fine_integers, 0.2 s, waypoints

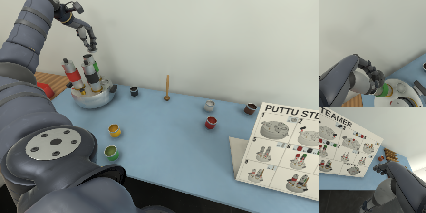R 451 -401 265, 0 0 -100, 100 0 0, 96, tips 15 -12 123, 21 106 124, 4 106 125, -13 107 122, -28 104 102. L 405 748 292, 1 -1 -100, -90 -43 0, 10, tips 16 -34 125, 24 -59 126, 6 -58 125, -10 -43 56, -22 -41 51. Base. Head 40 45. Camera 112 52 540, 54 45 -71, 64 -77 0
45066,-40054,26488,22212,22216,6,9600,1497,-1205,12306,2110,10565,12424,396,10633,12532,-1253,10669,12163,-2814,10436,10223,40533,74770,29209,26522,-16760,161,996,1554,-3363,12459,2385,-5949,12553,627,-5770,12524,-1044,-4328,5564,-2188,-4148,5076,0,0,0,6973,7868

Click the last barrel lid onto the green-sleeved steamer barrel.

45103,-40084,26460,22212,22216,-3,9600,1492,-1200,12307,2112,10562,12425,393,10631,12533,-1256,10666,12164,-2816,10434,10224,39190,78499,28334,27158,-15763,29,0,1710,-4564,12122,2277,-5294,12312,590,-5240,12292,-1021,-4275,5570,-2141,-4138,5127,-2,-7,2,6970,7868
